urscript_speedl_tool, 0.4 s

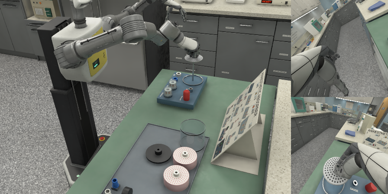R 225 744 1486, 18 91 37, 90 1 -44, 7, tips 16 34 134, 17 65 136, 7 49 67, -11 47 60. L 154 680 1890, -1 100 0, -100 -1 -5, 104, tips 9 10 133, 25 -112 135, 7 -113 135, -11 -113 131. Base. Camera 954, -4 56 83, 100 7 0

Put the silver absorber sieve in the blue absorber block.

speedl(in_tool([-0.008, -0.001, 0.019, 0.00, 0.00, 0.00]), a=5) # right
rq_move(255) # right
set_thumb([0.000, 0.000, 0.000]) # right
set_index([0.000, 0.000, 0.000]) # right
set_middle([0.000, 0.000, 0.000]) # right
set_ring([0.000, 0.000, 0.000]) # right
speedl(in_tool([0.000, 0.000, 0.000, 0.00, 0.00, 0.00]), a=5) # left
rq_move(0) # left
set_thumb([0.000, 0.000, 0.000]) # left
set_index([0.000, 0.000, 0.000]) # left
set_middle([0.000, 0.000, 0.000]) # left
set_ring([0.000, 0.000, 0.000]) # left
set_base([0.000, 0.000, 0.000])
